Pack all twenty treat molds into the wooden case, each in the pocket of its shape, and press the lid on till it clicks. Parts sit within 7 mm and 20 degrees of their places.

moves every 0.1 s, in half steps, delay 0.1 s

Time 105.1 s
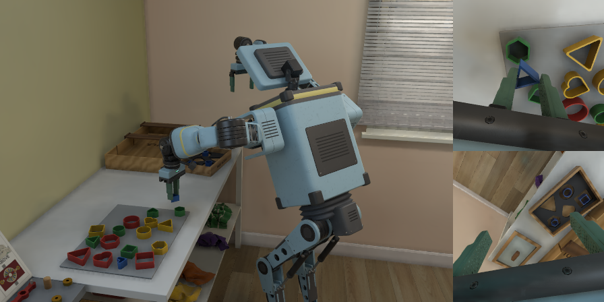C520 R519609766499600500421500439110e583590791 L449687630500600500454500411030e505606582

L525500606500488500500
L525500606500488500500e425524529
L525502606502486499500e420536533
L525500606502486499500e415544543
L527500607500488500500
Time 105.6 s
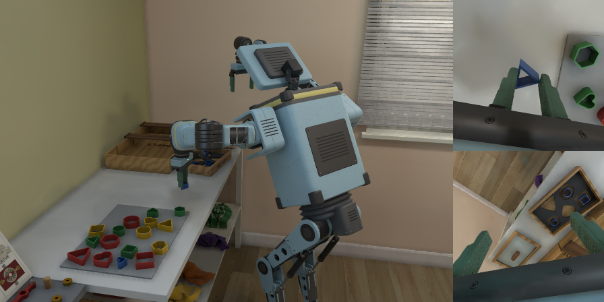C520 R519609766499600500421500439110e583590791 L456687660500600500465500406030e486611590

L529502604500488500500
L527502605502486499500
L527500607502486499500
L529500606500488500500
L529500604500488500500
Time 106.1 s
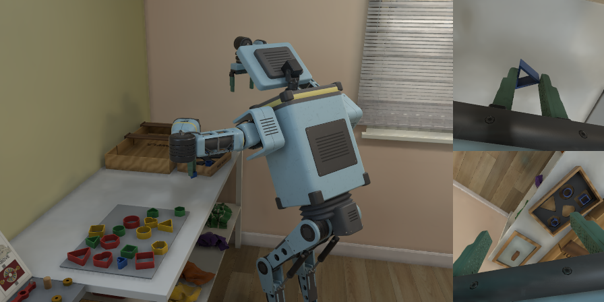C520 R519609766499600500421500439110e583590791 L463687689500600500477500403030e461628609

L529500606500486500500
L531500606500488500500e462562625
L531502606501488502500e473544627
L531502606501488502500e485538625
L532500603502488499500e496524620
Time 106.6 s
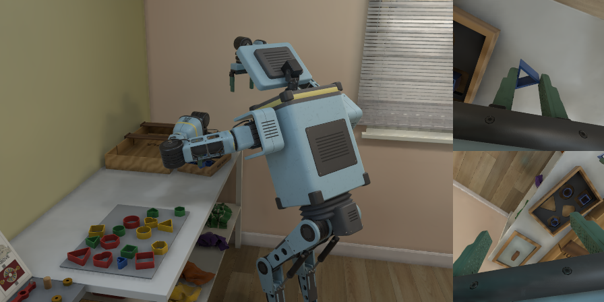C520 R519609766499600500421500439110e583590791 L471687718500600499489499401030e448647643

L533500605502488499500e501504616
L531500606500488500500e506492612
L531500604500488500500e513486607
L532500603503488501500e522492602
L532504601503488501500e531500599
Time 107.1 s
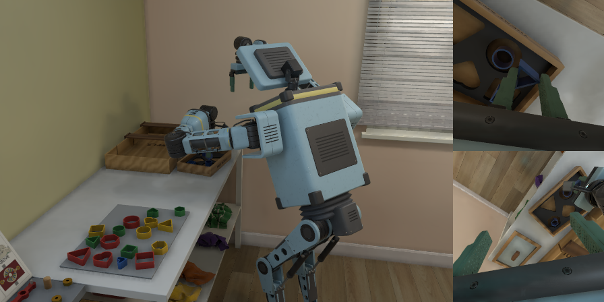C520 R519609766499600500421500439110e583590791 L479687747500600499501499400030e448648675

L532506601502488499500e538502595
L529510594502488499500
L525516580500488500500
L517520556500490500500
L509520533503494501500
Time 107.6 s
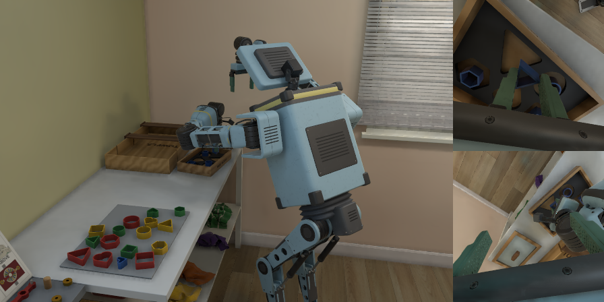C520 R519609766499600500421500439110e583590791 L487690772500600499512499401030e458649700

L504514511
L501504502
hold
L500500500
L500502500
L500508500
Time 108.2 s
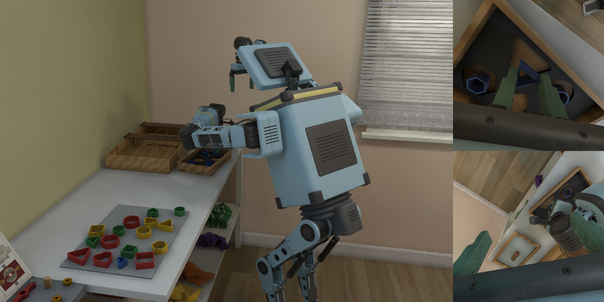C520 R519609766499600500421499439110e583590791 L487692774500600500514500401030e461650703

L500514500500498500500
L500522500
L500528500
L500530500
L500530500
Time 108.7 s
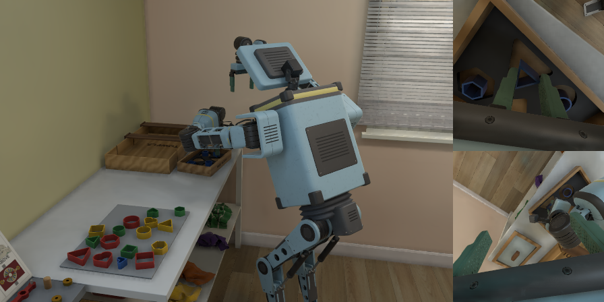C520 R519609766499600500421499439110e583590791 L487696774500600500515500401030e461652703

L500522500
L500512500
hold
L500502500
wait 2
L500502500500500500519
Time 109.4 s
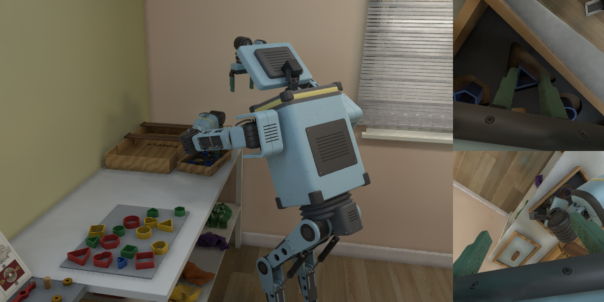C520 R519609766499600500421499439110e583590791 L487701774499600500515500401030e462655702

hold
hold
hold
L500492500
L500478500
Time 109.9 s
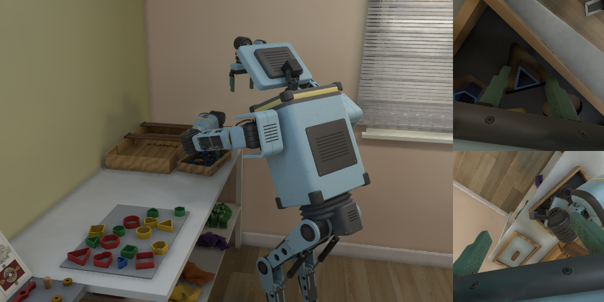C520 R519609766499600500421499439110e583590791 L487702774499600500515500401049e462655702

L497462497e492476501
L495450491500502500500
L488448470500506500500
L476458441500506500500
L464474417500506500500
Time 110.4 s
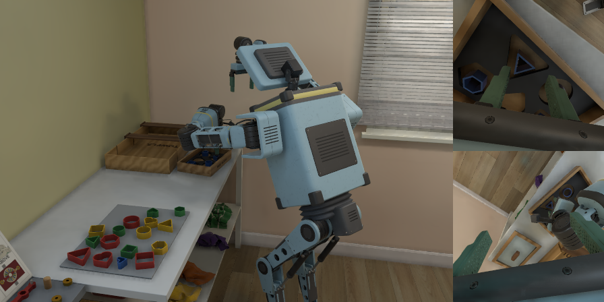C520 R519609766499600500421499439110e583590791 L486691771499600500513500401049e459649701

L460486406499508498500
L461494403497508499500
L461498403498508501500e469490401
L463502403500508500500e475490394
L465500402499508498500e481486393
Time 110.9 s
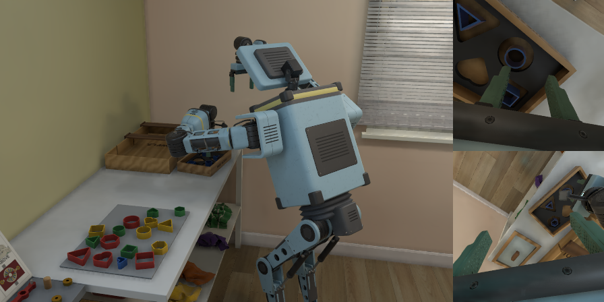C520 R519609766499600500421499439110e583590791 L476687746499600500506501400049e449648676

L464500400497508499500
L466500399498508501500
L469500401500508500500
L471500400499506498500
L470500398497506499500
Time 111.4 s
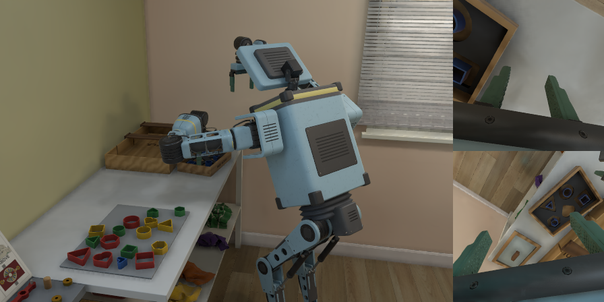C520 R519609766499600500421499439110e583590791 L467687719499600501498501400049e447643645

L474500397498508501500
L476500398500508500500
L478500398500508500500
L480498397500508500500
L480498397500508500500
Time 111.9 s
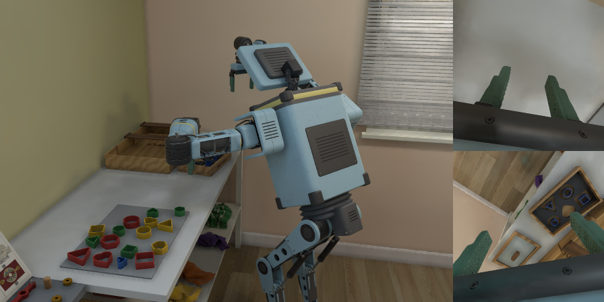C520 R519609766499600500421499439110e583591791 L460687690500600500491500400049e458632613

L481500394497506499500e582450411
L484500396498506501500e587456425
L487500397500508500500
L488502396500508500500
L488504396500508500500
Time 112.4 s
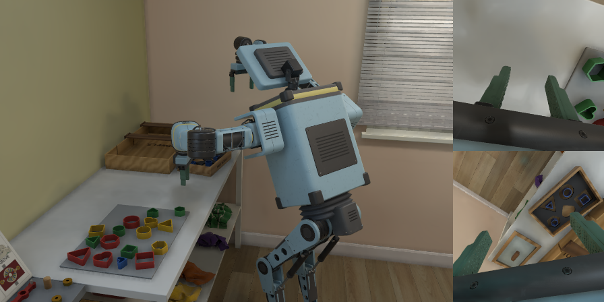C520 R519609766499600500421499439110e583590791 L456687662500600500484500401049e482617591

L490510396498508501500e585478463
L490520402498508501500e573488471
L494530420500508500500e551492483
L495534441500506500500e529496492
L496532468498504501500e508502497
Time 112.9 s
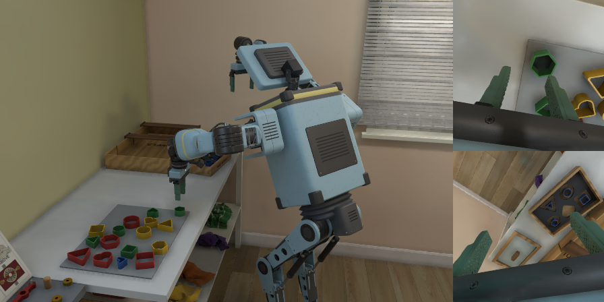C520 R519609766499600500421499439110e583590791 L454692635500600501476501403049e503611581

L498522488498504501500
L499510498
hold
hold
hold
L500508500499506498500
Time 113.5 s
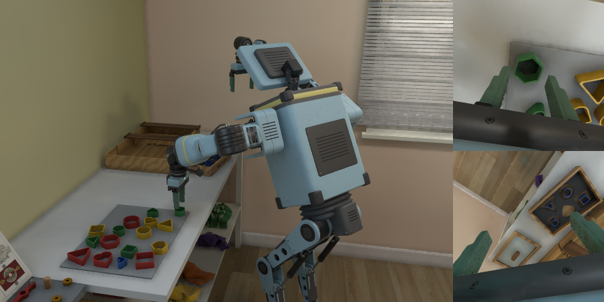C520 R519609766499600500421499439110e583590791 L454697631499600500474500404049e504612581

L502516499499512498500
L502522499500510500500
L500522500
L500520500
L500514500
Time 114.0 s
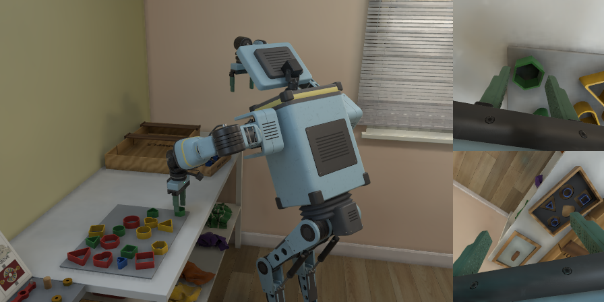C520 R519609766499600500421499439110e583590791 L454701631500600500468500405049e502612582

hold
hold
L500500500
hold
L500500500500500500486
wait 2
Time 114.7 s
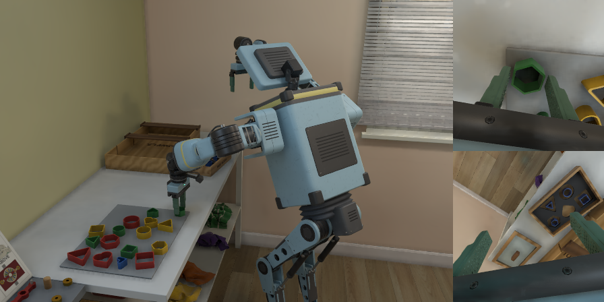C520 R519609766499600500421499439110e583590791 L454703631500600500468500405043e501612582

hold
L500498500
L500486500500500500494
L501470502e515498495
L500454506e517496494
L501442516500498500500e512492498
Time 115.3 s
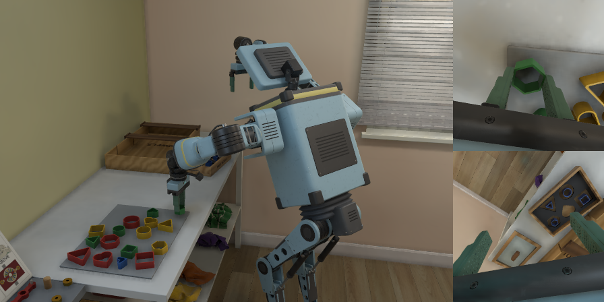C520 R519609766499600500421500439110e583590791 L454700631500600500468500405041e503612581

L505448547500494500500
L509462577500492500500
L510478594500492500500
L512488604502492499500
L512496606502492499500e409532543
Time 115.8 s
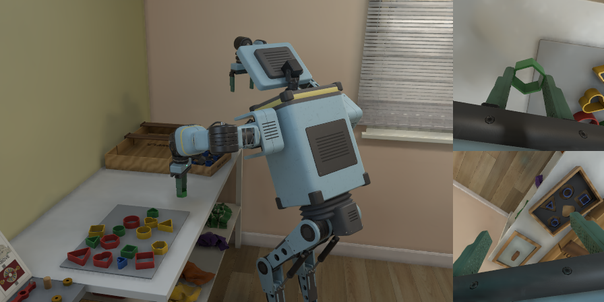C520 R519609766499600500421500439110e583590791 L456688646499600499473499404041e496612584

L514500605500492500500e404542553
L514502605500492500500e403548564
L512502606502492499500e407552575
L512500606502492499500e412556584
L512500604500490500500
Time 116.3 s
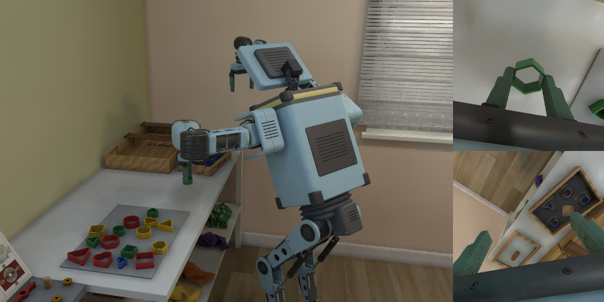C520 R519609766499600500421500439110e583590791 L459687675500600500480500402041e470623600

L512500606500490500500
L514502605500492500500
L512502606500492500500
L512500606502492499500
L514500605503492501500
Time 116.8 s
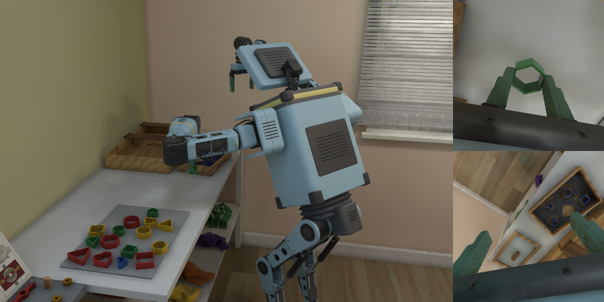C520 R519609766499600500421500439110e583590791 L462687704500600499489499401041e451639629

L514500605501492502500
L514500605500492500500
L512500606500492500500e498516608
L512502604501492502500e506508606
L513500603501492502500e512504604
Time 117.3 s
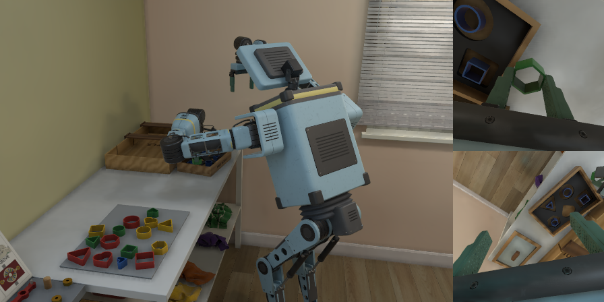C520 R519609766499600500421500439110e583590791 L465687733500600499497499400041e447647660

L514500605502492499500
L512500606502492499500
L512500604503492501500
L512502604501492502500
L512504606501492502500
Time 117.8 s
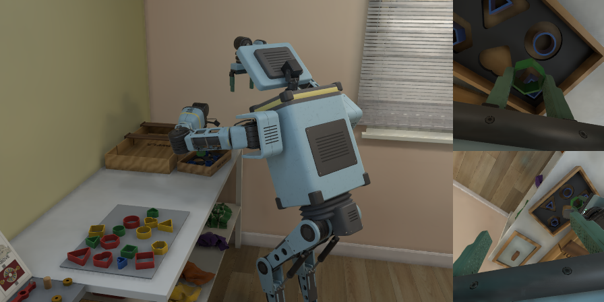C520 R519609766499600500421500439110e583590791 L468687762500600499505499400041e452648689

L512506604503494501500
L510510594503492501500
L508516580502492499500
L503518554502494499500
L502518531
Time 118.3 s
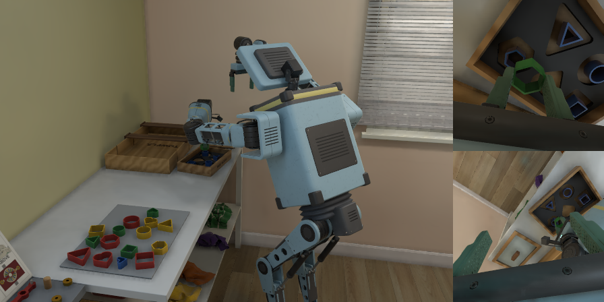C520 R519609766499600500421500439110e583590791 L471689788500600499512499401041e467646713

L500514513
L499506503
hold
hold
L500506500500498500500
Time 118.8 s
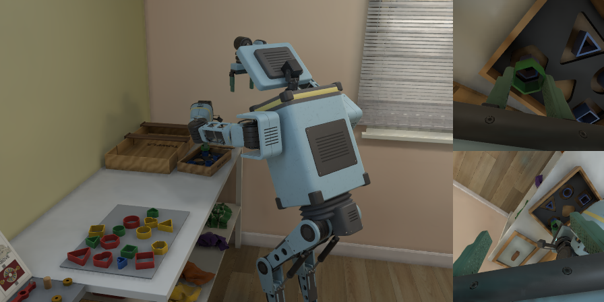C520 R519609766499600500421500439110e583590791 L471692793500600500513500401041e470646716

L500512500
L500512500
L500510500
L502512499
L500514500
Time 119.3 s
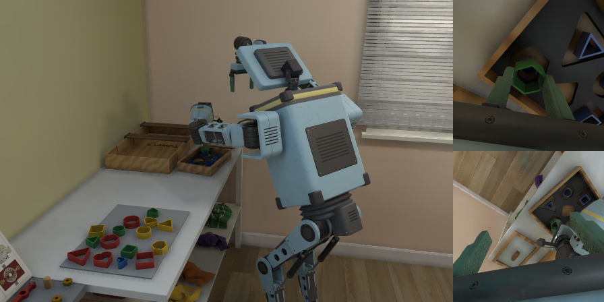C520 R519609766499600500421499439110e583591791 L471695793500600500514500401041e470647716

L500516500
L500518500500498500500e500502500
L500522500
L500520500
L502516499
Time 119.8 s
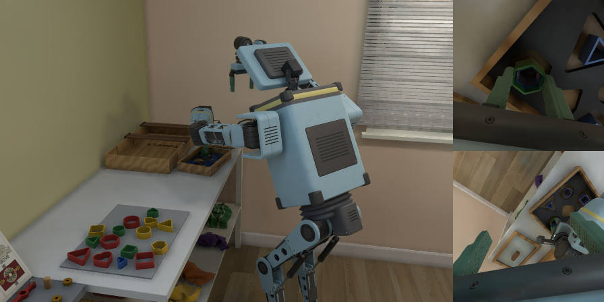C520 R519609766499600500421499439110e583590791 L471700793500600500515500401041e470649716

L500504500
hold
hold
L500500500500500500511
hold
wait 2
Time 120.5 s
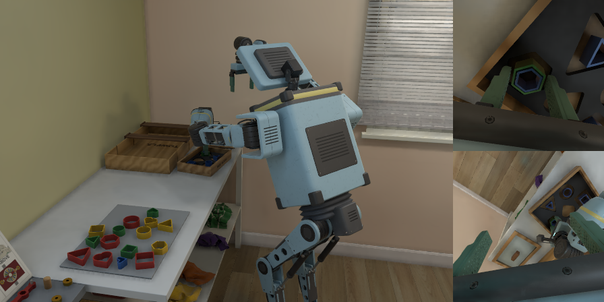C520 R519609766499600500421499439110e583590791 L471701793500600500515500401052e471650716

L500492500
L500478500
L497462497
L494448489
L489450468
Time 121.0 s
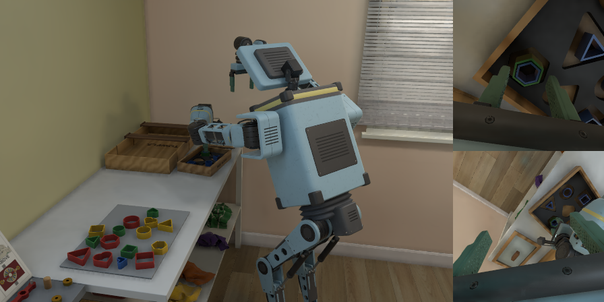C520 R519609766499600500421499439110e583590791 L471695792500600500515500401052e470648716

L476462436
L466476412e438496422
L463486401e440502408
L464494400499498498500e449510403
L464500398e455508403
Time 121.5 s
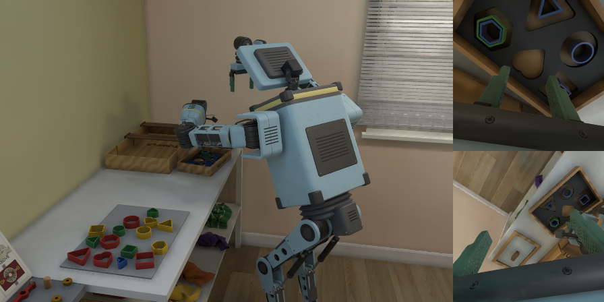C520 R519609766499600500421499439110e583590791 L464687771500600501515501401052e457646699

L464502398
L464502398
L464500398498498501500
L464500398
L463500401
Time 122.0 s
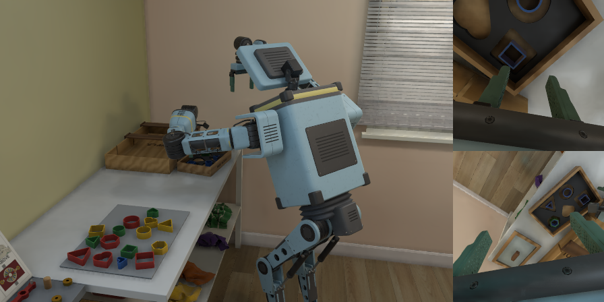C520 R519609766499600500421499439110e583590791 L454687743500600500517500401052e448647671

L463500401
L464500400
L464500400500498500500
L464502400
L462500399
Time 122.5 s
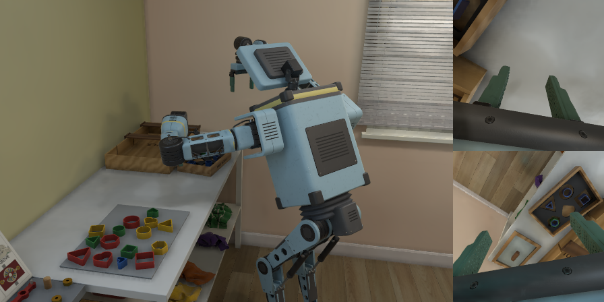C520 R519609766499600500421499439110e583590791 L445687715500600500518500402052e448644642

L462500399
L462500399
L464500398499498498500
L464498398
L464500400
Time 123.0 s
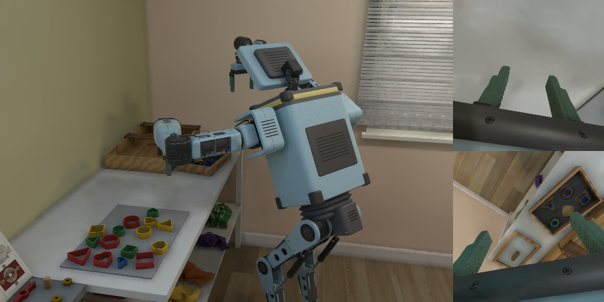C520 R519609766499600500421499439110e583590791 L435687687500600500518500402052e457633616

L463500401e545464440
L462500399e547468446
L464500400500498500500e545472453
L464500398498498501500
L463498401
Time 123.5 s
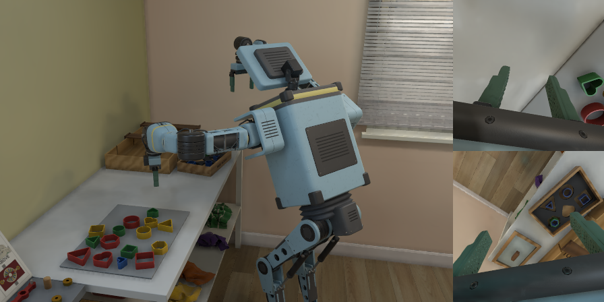C520 R519609766499600500421499439110e583590791 L425687659501600500519500402052e470623600

L464500400
L464500398500498500500
L462500399
L462500399e520498485
L464500398e515502489
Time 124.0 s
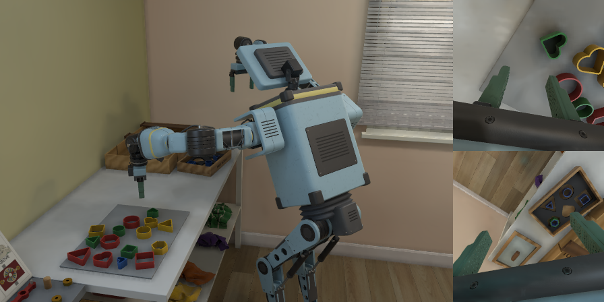C520 R519609766499600500421499439110e583590791 L415687631501600500520500402052e479617593

L464502400498498501500e510504492
L464506400
L463510401
L468518410
L471528421
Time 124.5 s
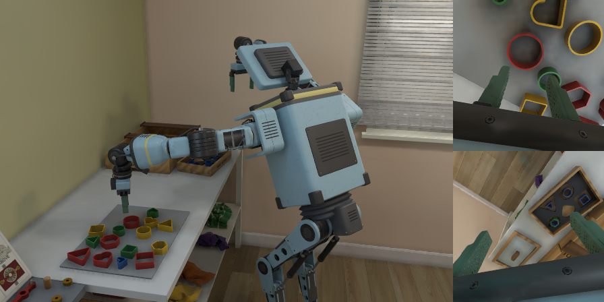C520 R519609766499600500421499439110e583590791 L406689604501600500521500402052e480619591

L478534442
L487534468499498503500
L494524489
L499510498
L500502500
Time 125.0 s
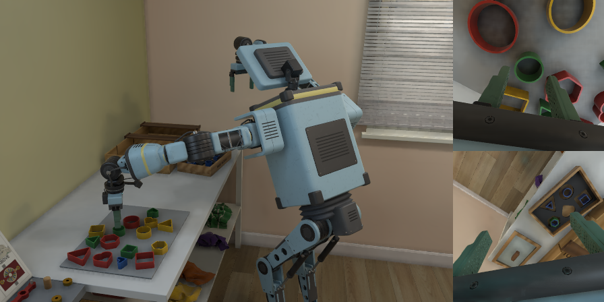C520 R519609766499600500421499439110e583590791 L402696593500600500522500402052e477622594

hold
hold
L500506500500490500500
L502510499500480500500
L502512499500478500500
L502512499500480500500
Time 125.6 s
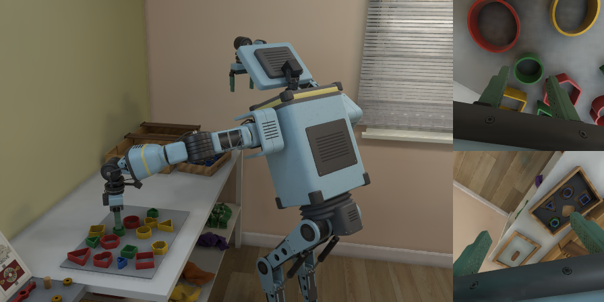C520 R519609766499600500421499439110e583590791 L402698593500600500529500404052e476622594

L500512500500488500500
L500512500
L500516500
L500518500
L500512500
